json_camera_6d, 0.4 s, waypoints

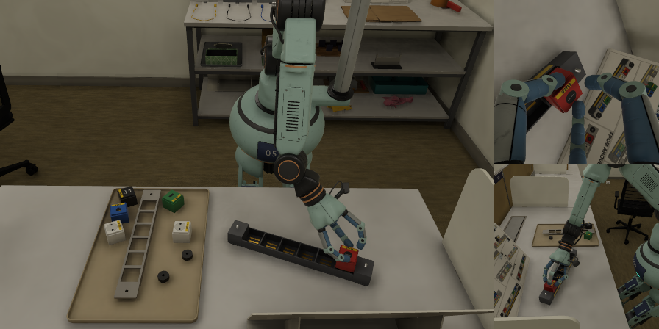R 252 200 1003, 60 79 13, 5 13 -99, 35, tips 0 -25 146, 17 10 144, -26 18 147. Base. Camera 855, 2 -79 -62
{"arm": {"position": [0.252, 0.200, 1.003], "rotation": [0.800, -0.599, -0.035, 0.052, 0.127, -0.990], "gripper": 0.035, "thumb": [0.000, -0.025, 0.146], "index": [0.017, 0.010, 0.144], "middle": [-0.026, 0.018, 0.147]}, "base": [0.000, 0.000, 0.000]}

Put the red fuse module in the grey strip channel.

{"arm": {"position": [0.254, 0.203, 1.003], "rotation": [0.805, -0.593, -0.012, 0.057, 0.099, -0.993], "gripper": 0.020, "thumb": [0.000, -0.021, 0.145], "index": [0.018, 0.010, 0.145], "middle": [-0.019, 0.011, 0.144]}, "base": [0.000, 0.000, 0.000]}
